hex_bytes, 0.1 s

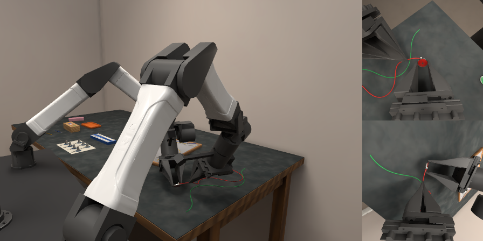R 36 351 719, -30 84 46, -34 -55 77, 0. L -8 361 729, 17 78 -61, -97 4 -22, 24. Camera 394, 0 23 97, 100 -1 0

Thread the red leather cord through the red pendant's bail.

800800800800800800FFF7FB7ED8018127F87FFB2E
